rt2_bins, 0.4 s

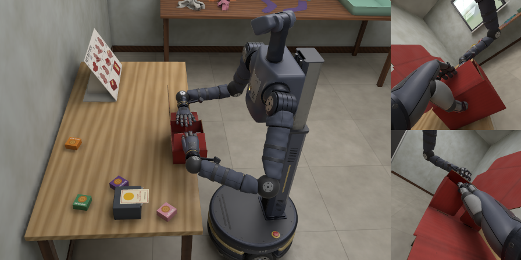R 398 -124 792, -3 68 -74, 7 74 67, 28, tips 50 105 75, 27 143 97, 4 154 102, -18 144 98, -40 123 84. L 404 101 878, -2 -66 -75, 2 75 -66, 74, tips 15 -2 124, 21 -92 125, 4 -91 125, -13 -92 121, -28 -93 108. Base. Camera 607 1453 2069, -12 -77 -62, -99 12 4

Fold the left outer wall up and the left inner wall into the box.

0 128 128 139 128 128 128 161 127 128 128 128 128 128 128 128 128 128 128 128 128 127 129 128 123 118 153 127 128 57 128 128 128 128 129 128 128 128 128 128 128 128 128 128 128 128 128 128
